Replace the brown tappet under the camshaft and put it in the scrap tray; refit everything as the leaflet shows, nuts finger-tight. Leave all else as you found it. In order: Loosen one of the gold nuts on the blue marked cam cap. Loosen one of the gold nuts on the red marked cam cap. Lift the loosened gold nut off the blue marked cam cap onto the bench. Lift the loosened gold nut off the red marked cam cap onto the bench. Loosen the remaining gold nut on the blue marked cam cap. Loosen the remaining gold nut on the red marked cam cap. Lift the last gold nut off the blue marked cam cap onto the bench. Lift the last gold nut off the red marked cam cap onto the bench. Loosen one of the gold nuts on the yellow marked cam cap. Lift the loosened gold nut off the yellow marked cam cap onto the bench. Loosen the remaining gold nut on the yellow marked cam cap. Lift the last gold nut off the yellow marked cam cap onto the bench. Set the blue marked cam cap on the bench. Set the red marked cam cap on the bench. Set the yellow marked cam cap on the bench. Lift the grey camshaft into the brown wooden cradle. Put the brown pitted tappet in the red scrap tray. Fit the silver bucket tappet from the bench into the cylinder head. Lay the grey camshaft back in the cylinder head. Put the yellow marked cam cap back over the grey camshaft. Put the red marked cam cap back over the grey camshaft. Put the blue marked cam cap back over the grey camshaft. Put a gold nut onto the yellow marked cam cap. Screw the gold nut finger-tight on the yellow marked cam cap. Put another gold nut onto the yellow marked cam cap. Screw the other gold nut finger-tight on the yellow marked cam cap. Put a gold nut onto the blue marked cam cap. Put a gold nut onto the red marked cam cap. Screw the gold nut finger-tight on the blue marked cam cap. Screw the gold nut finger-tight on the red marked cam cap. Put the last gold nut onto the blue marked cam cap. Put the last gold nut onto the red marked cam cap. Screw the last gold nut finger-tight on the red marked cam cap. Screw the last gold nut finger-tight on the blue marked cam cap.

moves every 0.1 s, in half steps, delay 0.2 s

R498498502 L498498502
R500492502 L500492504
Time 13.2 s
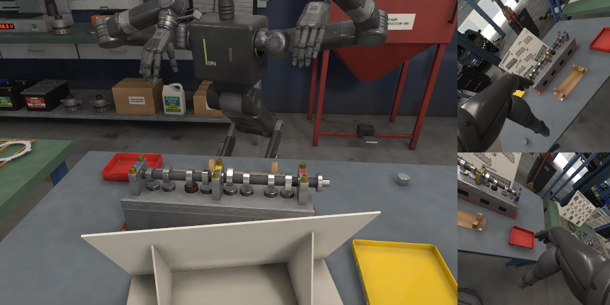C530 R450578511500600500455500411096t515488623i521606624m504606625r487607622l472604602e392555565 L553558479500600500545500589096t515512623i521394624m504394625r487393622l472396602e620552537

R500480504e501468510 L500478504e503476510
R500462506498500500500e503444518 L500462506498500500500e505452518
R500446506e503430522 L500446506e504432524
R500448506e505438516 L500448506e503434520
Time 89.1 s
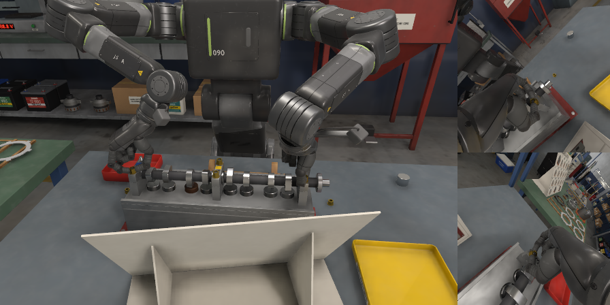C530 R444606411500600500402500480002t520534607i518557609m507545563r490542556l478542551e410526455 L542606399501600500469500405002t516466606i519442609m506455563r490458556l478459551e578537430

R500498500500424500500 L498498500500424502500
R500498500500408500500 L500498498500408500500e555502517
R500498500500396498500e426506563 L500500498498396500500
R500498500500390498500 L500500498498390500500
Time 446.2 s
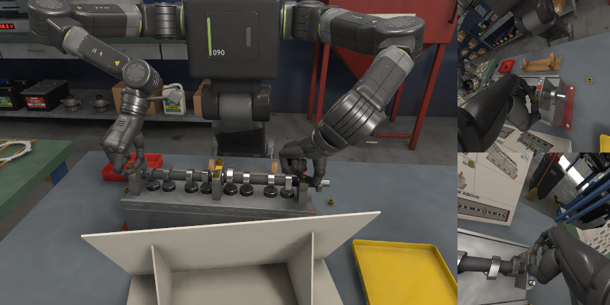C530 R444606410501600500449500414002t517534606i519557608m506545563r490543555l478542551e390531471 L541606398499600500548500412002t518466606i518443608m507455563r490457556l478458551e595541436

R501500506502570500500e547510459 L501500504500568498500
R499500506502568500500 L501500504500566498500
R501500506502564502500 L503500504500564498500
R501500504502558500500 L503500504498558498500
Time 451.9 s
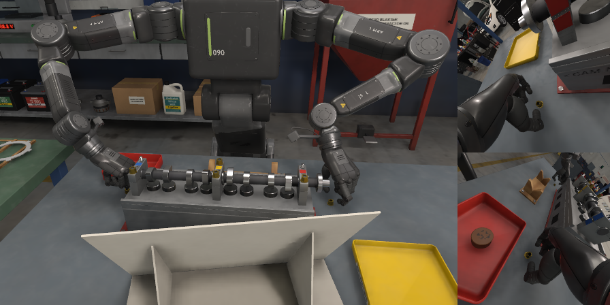C530 R425641444500600500599500488023t516520606i516574608m506543574r490540566l479539560e373548499 L570641427500600500461500592024t516480607i517426608m506457574r490459566l479461560e629556466

R504514501 L499516504i501505500
R504522501i501495500 L499524504t501496500i501505500
R502524502t500503500i500495500 L500524502t500498500i500505500
R500518500i500495500 L500518500t500498500i500505500
R500512500t500502500i500495500 L502512500t500498500i500505500
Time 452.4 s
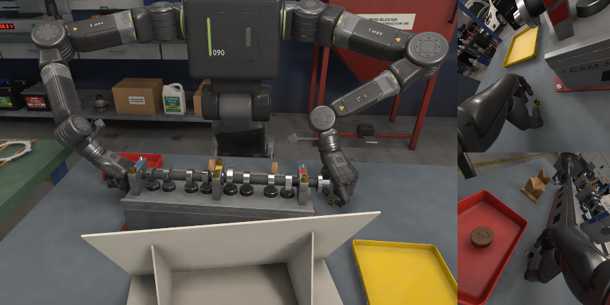C530 R426644444500600500599500488017t517524606i517569608m506543574r490540566l479539560e374550498 L570644427500600500461500592016t517476607i517432608m506457574r490459566l479461560e628557466

Rt501503500i501495500 Lt500497500i500505500
Rt501504500i501495500 Lt500497500i501505500
Rt500504500i500495500 Lt500496500i501506500
Rt500504500i500495500 Lt500496500i501506500
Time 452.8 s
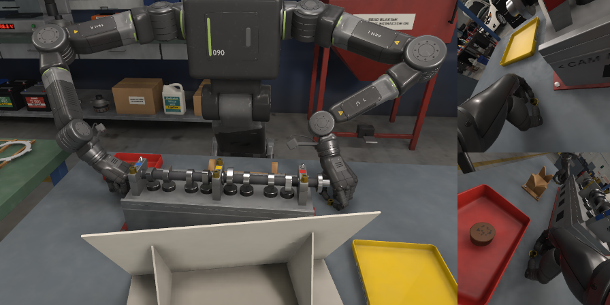C530 R426647444500600500599500488012t517526606i518564608m506543574r490540566l479539560e375551497 L570647427500600500461500592012t517473607i518436608m506457574r490459566l479461560e627559465

Rt500504500i500495500 Lt500496500i500506500
Rt500504500i501495500 Lt500496500i500506500
Rt500499500i500499500 Lt500499499i500502498r500500499
Rt501502498i501497497m500500499r500500499l500501499 Lt501496497i501505496m500500498r500500497l500499498
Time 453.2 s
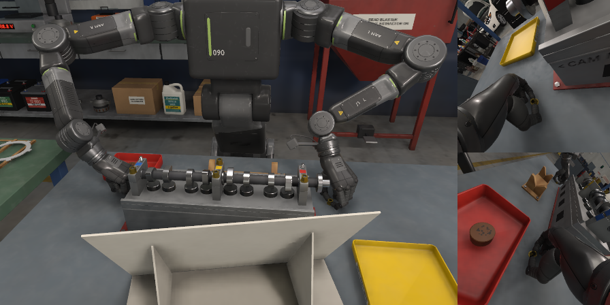C530 R426647444500600500599500488005t517531606i518558608m506543574r490540566l479539560e375551497 L570647427500600500461500592004t517469607i519443609m506457574r490459566l479461560e627559465

Rt501505497i501494496m500500497r500500497l501500497 Lt502493495i502507494m500500497l501500497
R500498502t501508497i501493496 Lt501494496m500500497r500500497
R502480502500498500500t500506497m500500497r500500497l501501497 L498486500500498500500t500493496i502510495m500500497r500500497l501500497
R502454500500494500500t500507497i502491496m500500497r500500497l501500497 L498472500m500500497
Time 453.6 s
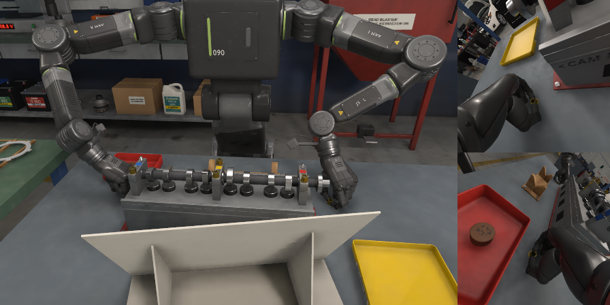C530 R426646444500600500599500488003t518532606i519556608m506543573r490540566l478539559e374551498 L570647427500600500461500592002t518467606i518444608m506457573r490459565l479461559e627559465

R507420493500480500500m500500497r500500497 L491454495500490500500t500494497m500500497r500500497l500500498
R514396488500466500500m500500497r500500497l500500498e499460492 L483440490500480500500m500500497r500500497l500500498
R520384483500452500500 L469426482500464500500e472488457
R522388481500444500500m500500497r500501497l500500498 L461420477500454500500m500500497r500499497l500499498e453490440
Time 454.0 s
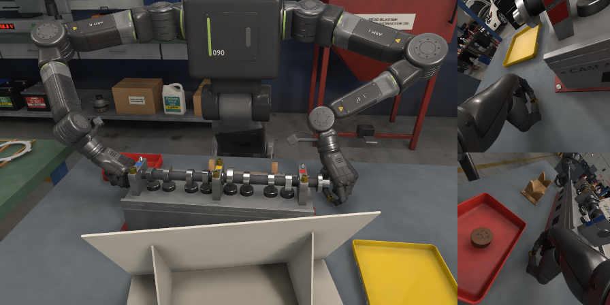C530 R426641443500600500600500491002t518533606i519557608m506543569r490540562l479539555e374548499 L570643427500600500460500592002t518467606i519443609m506457569r490460561l479461555e628558465

R525408476502434500500 L454414474500448500500
R529430474502424500500m500500497l500501498 L452412474502444500500m500500497l500499498
R534446471502410502500 L452412474502444500500m500499498r499499498e426482431
R538456469500400502500m500501498r499501499 L452414474502444498500e419456428
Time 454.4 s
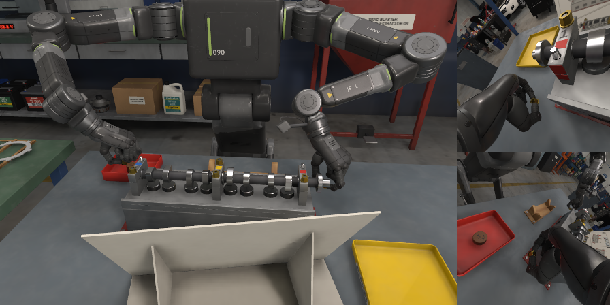C530 R430617440500600499596500529001t518533607i520556609m506543566r491540558l479539553e376541492 L562627423499600499435500576002t518467607i519444609m506457565r491459558l479460553e620556455

R542458466500392500500 L452412474500444498500e418432433
R540460466500390500500l500501499 L452410474500444500500m500499499r500498499l500499499e417422443
R540458466500390500500m500501499r500501499 L457420478500450500500e430420457
R540458468500392502500 L463434481500456500500e439430470
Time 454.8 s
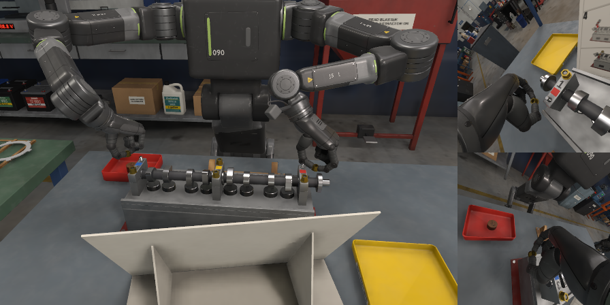C530 R437608433500600499557500582002t518533607i520556609m506544563r490541557l479541552e388538473 L553610417500600500411500546002t518467607i519444609m506456563r490458556l479460551e606548442

R536464471500402502500 L472460486500468500500e451448480
R531472476500416502500 L481488493500478500500e464474487
R520492483500442502500 L490514497500488500500e475488491
R511510492500468500500 L498528500e483492494
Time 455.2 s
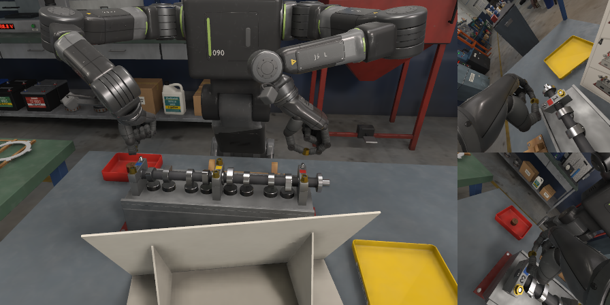C530 R444600427501600500488500599002t518533607i520556609m506545562r490542556l478541551e404533458 L545597413500600500401500517002t518467607i519444609m506455563r490457556l478459551e594535435

R504510497498488500500 L500518500e494488499
R500508502 L500510502
hold
R500500502500500500500
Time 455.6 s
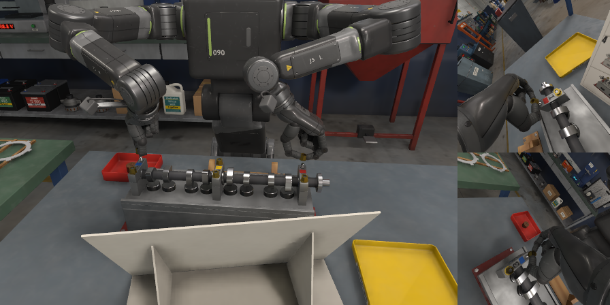C530 R447601424500600500461500592002t518533607i520556609m506545562r490542556l478541551e410533455 L544601412500600500401500512002t518467607i519444609m506455563r490457556l478459551e590532434

hold
R500498502
hold
hold
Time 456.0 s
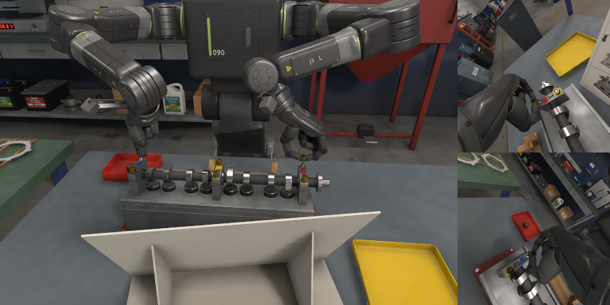C530 R447601424500600500460500592002t518533607i520556609m506545562r490542556l478541551e410533454 L544601412500600500401500512002t518467607i519444609m506455563r490457556l478459551e590532434

R501496504 L501498504
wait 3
R498508502 L500506502
R499518504 L502514502e498498498
R499520504 L502518502502500500500e494490499
